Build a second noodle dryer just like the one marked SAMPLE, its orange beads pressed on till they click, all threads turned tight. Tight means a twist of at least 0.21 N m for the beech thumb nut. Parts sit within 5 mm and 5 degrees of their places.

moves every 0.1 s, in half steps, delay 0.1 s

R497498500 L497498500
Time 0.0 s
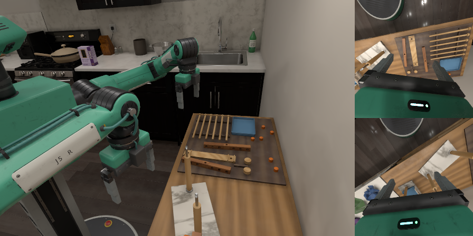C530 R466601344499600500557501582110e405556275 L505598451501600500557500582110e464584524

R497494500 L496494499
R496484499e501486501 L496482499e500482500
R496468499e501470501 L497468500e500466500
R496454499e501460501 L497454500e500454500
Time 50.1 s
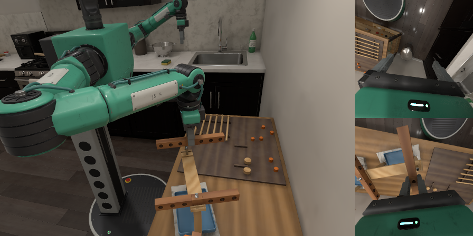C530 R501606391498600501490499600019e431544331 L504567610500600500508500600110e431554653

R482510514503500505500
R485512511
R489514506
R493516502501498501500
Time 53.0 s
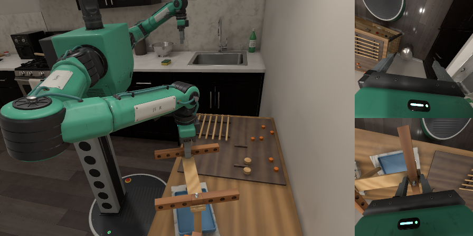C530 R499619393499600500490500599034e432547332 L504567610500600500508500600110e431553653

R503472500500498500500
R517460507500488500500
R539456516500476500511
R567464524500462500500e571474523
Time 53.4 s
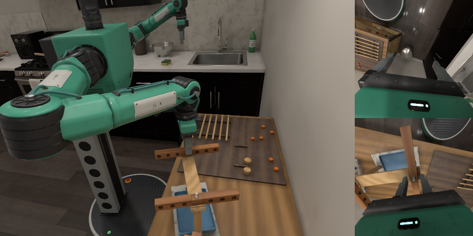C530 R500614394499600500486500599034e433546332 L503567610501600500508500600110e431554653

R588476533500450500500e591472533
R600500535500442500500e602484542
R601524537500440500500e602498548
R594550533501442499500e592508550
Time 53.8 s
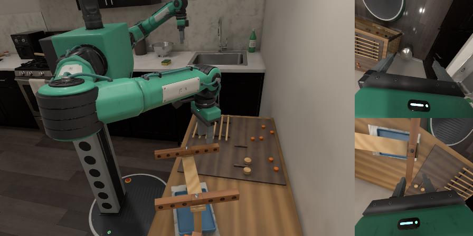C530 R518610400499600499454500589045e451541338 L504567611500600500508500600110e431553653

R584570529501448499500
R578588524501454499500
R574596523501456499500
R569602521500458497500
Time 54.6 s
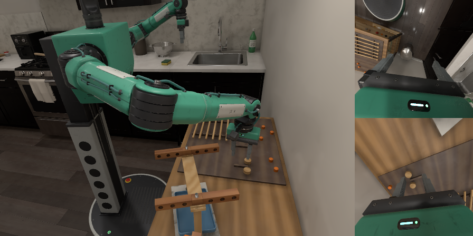C530 R552644411498600500408499539045e483555360 L504567611501600500508499600110e431553653

R530546508500480497500
R514524502
R503506500500496500500
hold
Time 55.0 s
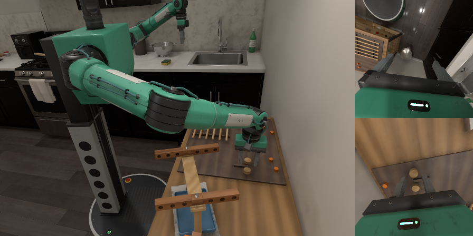C530 R560656413499600500403499525045e489562368 L504567611500600500508500600110e431554653

hold
hold
hold
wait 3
R499514499
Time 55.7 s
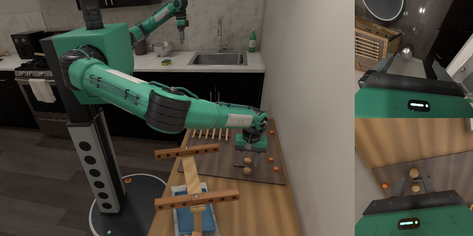C530 R559655413499600500403499524045e489562368 L504567611500600500508500600110e431554653

R499530499501502499500
R497544500
R499544499
R497536500
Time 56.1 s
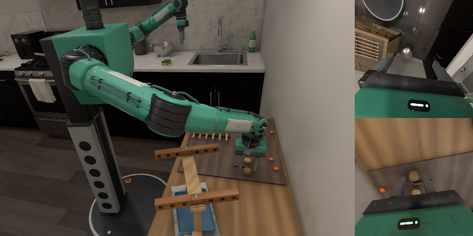C530 R559662413499600500403499525045e489565369 L504567611500600500508500600110e431554653

R499522499
R499510499
hold
R499498499
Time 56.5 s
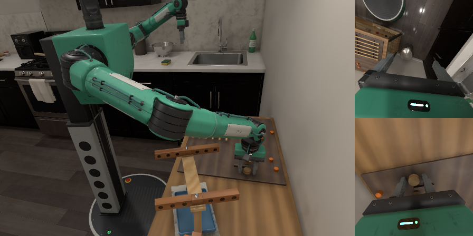C530 R559667413499600500403499525045e489569370 L504567611500600500508500600110e431554653

R499498499500500500460
R499498499500500500460
R497498500500500500460
R497498500500500500490
R497498497501500499490
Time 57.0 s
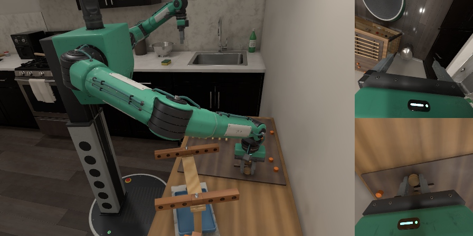C530 R559667413499600500403499525028e489569370 L504567611500600500508500600110e431554653

R497498497501500499490
hold
hold
hold
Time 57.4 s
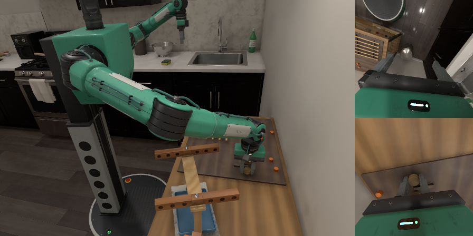C530 R559667413500600500403499525028e489569370 L504567611500600500508500600110e431554653

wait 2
R497484497e504488501
R495466493500496500500
R486446482500488500500
R473432470500480500500
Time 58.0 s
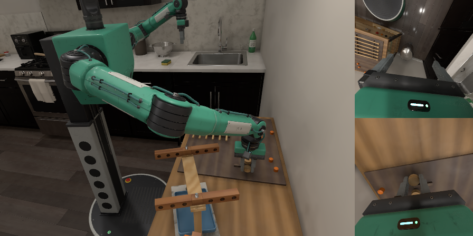C530 R558661412500600500402500521028e488564367 L504567611500600500508500600110e431554653

R459418453500470500500
R450410439500460500500e445446435
R442408433500454500500
R439408430499450501500
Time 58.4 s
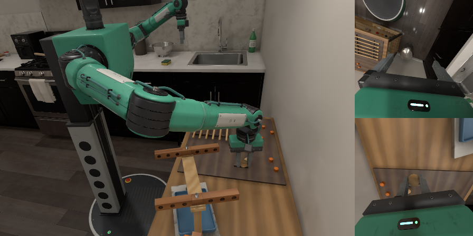C530 R550645403500600500400500499028e480557357 L504567611500600500508500600110e431554653

R435414423500446503500
R430422419500442503500
R425434412499440501500e403472443
R421442408499436501500e401480449
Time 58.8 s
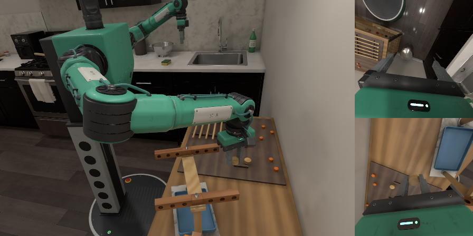C530 R534627385500600500411500455028e457547340 L504567611500600500508500600110e431554653

R419446407500434503500e392490452
R418446406500434500500
R419450407500434500500
R419450407499434501500
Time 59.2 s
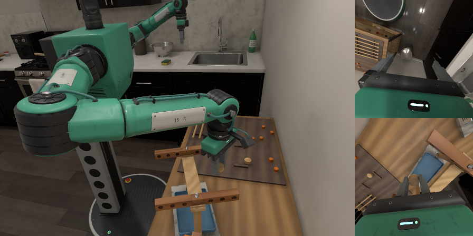C530 R518616366500600500442500419028e432546332 L503567610500600500508500600110e431554653

R423454412499438501500
R429460421499444501500
R444470437500454503500
R460480454500468503500
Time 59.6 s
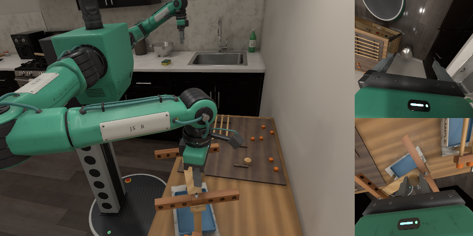C530 R504608351500600500476500403028e416548329 L503567610500600500508500600110e431553653

R479492476499482501500
hold
R497498500
hold
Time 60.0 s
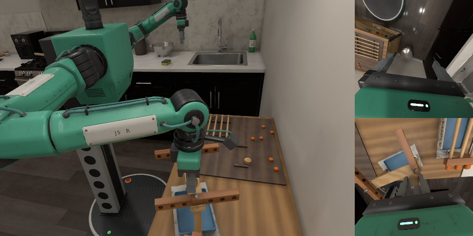C530 R501607346499600500487500401028e410550329 L504567610500600500508500600110e431553653

hold
hold
R499498501
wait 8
R503500497
R505502494
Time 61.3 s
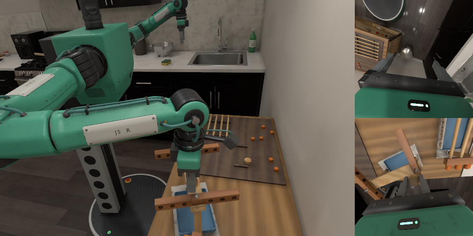C530 R501607346499600500487500401028e411550329 L504567610500600500508500600110e431553653

R508506491
R508508491
R505512491
R502514494
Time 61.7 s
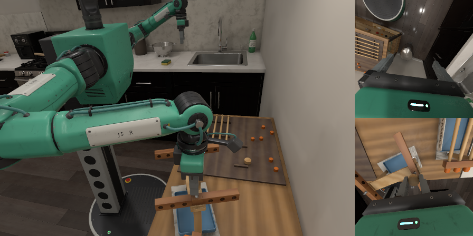C530 R503608345499600500487500401028e412549329 L504567610500600500508500600110e431553653

R501514496
R500512500
R499510501
R497508500501508499500
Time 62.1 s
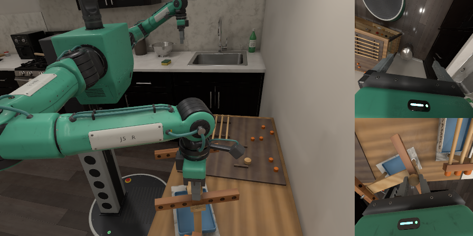C530 R503611344499600500487499401028e413549329 L503567610500600500508500600110e431553653

R497508500501550499500
R499506499501596499500
R499500499501618499500
R499498499501622499500
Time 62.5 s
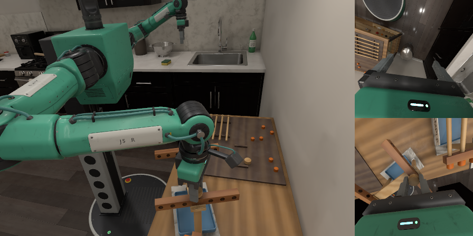C530 R503612344499600500444500417028e412550329 L504567610500600500508500600110e431553653

R497498500501624499500
R497498500501622499500
R497498500503622500500
R497498500503622497500
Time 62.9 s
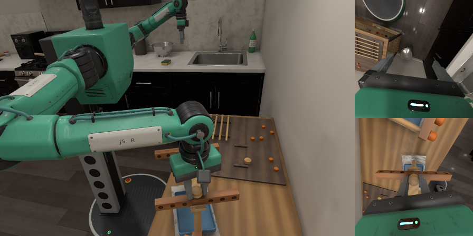C530 R503612344499600500402499481028e412550329 L504567610500600500508500600110e431553653

R497498500503624497500
R496498499501624499500
R494498500501624499500
R494498500501622499500
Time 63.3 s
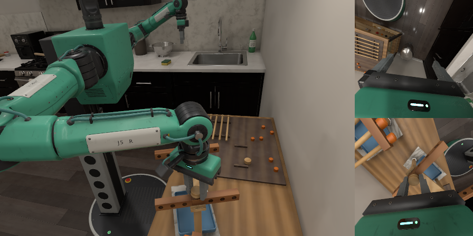C530 R503612344501600501424500564028e411550329 L504567610500600500508500600110e431553653

R494498500501622501500
R495498503501624501500
R495498503503624500500
R495498503503622500500
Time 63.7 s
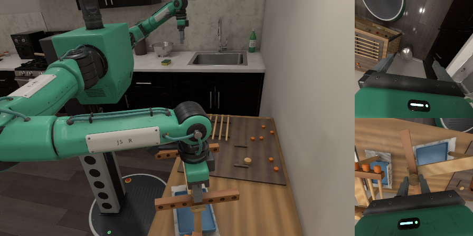C530 R503612344502600500514500599029e411551329 L504567610500600500508500600110e431554653

R495498503503622500500e506496500
R496498504503622500500
R496498504503622500500
R496498504504622498500
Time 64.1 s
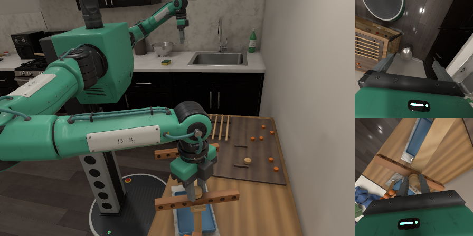C530 R503612344501600498586500551029e412550329 L504567610500600500508500600110e431553653

R498498506504624498500
R498496506501624499500
R499496504501622499500
R499496504501614499500
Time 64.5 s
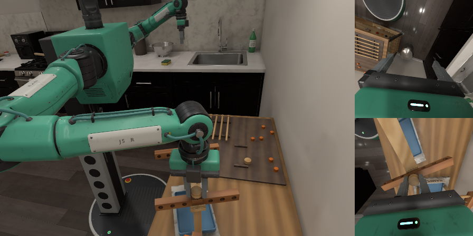C530 R503613344500600498597500476029e412550329 L504567610500600500508500600110e431553653

R499496504501574499500
hold
hold
R499496504501500499500
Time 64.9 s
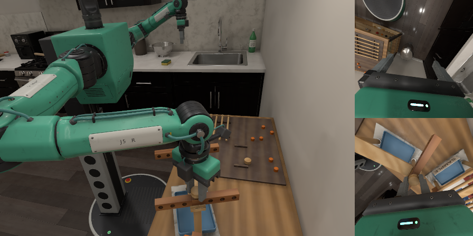C530 R503613344499600499570500428028e412550329 L504567610500600500508500600110e431553653

Re506496500
hold
hold
hold
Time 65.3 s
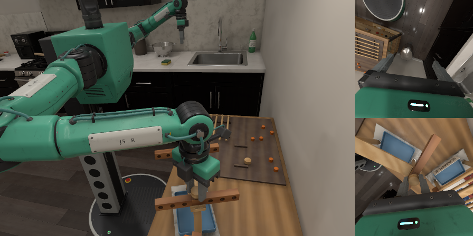C530 R503613344499600499569500428028e412550329 L504567610500600500508500600110e431553653

R499496504499498499510
hold
hold
R497498500500500500500
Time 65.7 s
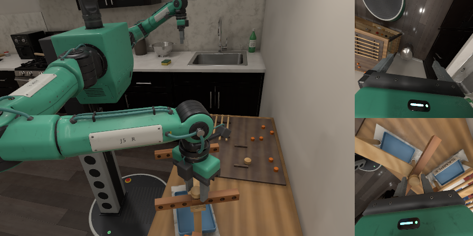C530 R503612344500600499570499428038e412550329 L504567611500600500508500600110e431553653

R497500500500492500500
R497500500500454500500
R497498500500412500500
R497498500499390501500
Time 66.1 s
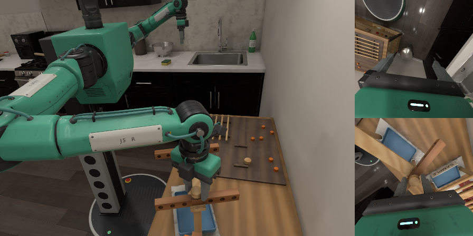C530 R503612344500600499589500454038e412550329 L504567610500600500508500600110e431553653

R497498500499388501500
R497498500500388500500
R497498500500386500500
R497498500499386499500
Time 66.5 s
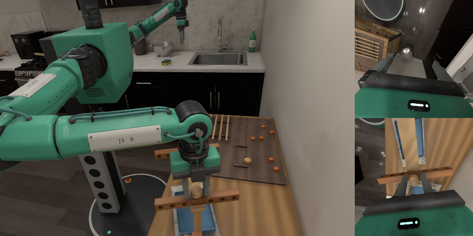C530 R503612344501600499594500534038e412550329 L504567610500600500508500600110e431553653

R497498500499386499500
R497500500499388501500
R497498500499386501500
R499498499499386499500
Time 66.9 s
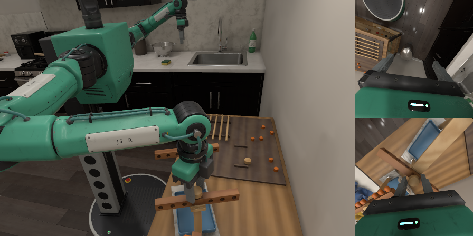C530 R503612344501600500539500592038e411550329 L504567610500600500508500600110e431553653

R499498499499386499500
R497498500499388501500
R497498500499388501500
R500500500500386500500
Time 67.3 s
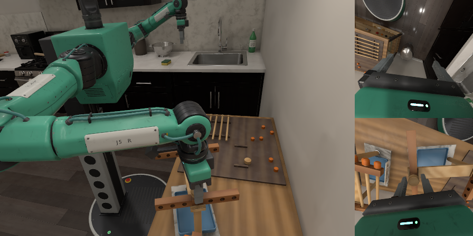C530 R503612344501600501468500595038e411550329 L503567610500600500508500600110e431553653

R500500500499386499500
R499498499499386499500
R497498500497386500500
R497498500497388500500
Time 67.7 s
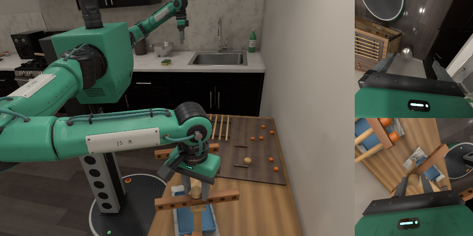C530 R503612344500600501405500531038e411551329 L504567610500600500508500600110e431553653

R500498500499386501500
R500498500500386500500
R499498501500388500500e504496498
R497498500499388499500
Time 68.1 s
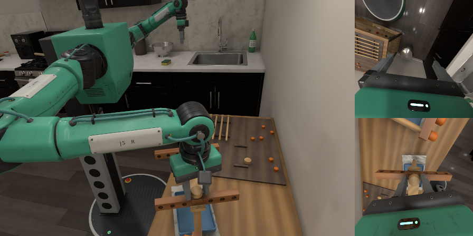C530 R503612344499600501413500451038e412551329 L504567610500600500508500600110e431553653

R497498500499388499500
R497500500497386500500
R499498501497394500461
R499498501500432500500
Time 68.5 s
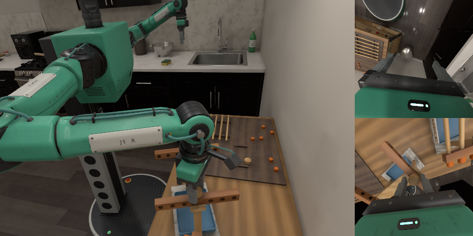C530 R503612344499600499475499403031e413551329 L504567610500600500508500600110e431553653

hold
hold
R499498501500508500500
R499498501501550499500
